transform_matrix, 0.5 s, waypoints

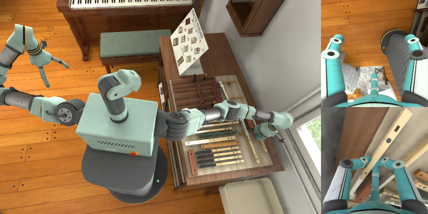R 213 -783 27, 0 0 -100, -26 97 0, 8, tips 0 -17 145, 6 7 142, -6 7 142. L 289 453 301, 0 0 -100, 64 -77 0, 142, tips 0 82 147, 71 -41 147, -71 -41 147. Base. Camera -248 -160 1082, 47 2 -88, 13 -99 5
right matrix: -0.966 -0.258 0.001 0.213 -0.258 0.966 0.003 -0.783 -0.002 0.003 -1.000 0.027; gripper: 0.008; thumb: 0.000 -0.017 0.145; index: 0.006 0.007 0.142; middle: -0.006 0.007 0.142
left matrix: 0.765 0.644 -0.003 0.289 0.644 -0.765 -0.002 0.453 -0.004 0.000 -1.000 0.301; gripper: 0.142; thumb: 0.000 0.082 0.147; index: 0.071 -0.041 0.147; middle: -0.071 -0.041 0.147
base: 0.000 0.000 0.000

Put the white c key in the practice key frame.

right matrix: -0.966 -0.258 0.002 0.213 -0.258 0.966 0.003 -0.783 -0.002 0.003 -1.000 0.069; gripper: 0.013; thumb: 0.000 0.008 0.131; index: -0.015 -0.009 0.124; middle: 0.015 -0.009 0.124
left matrix: 0.765 0.644 -0.003 0.289 0.644 -0.765 -0.003 0.453 -0.004 0.001 -1.000 0.301
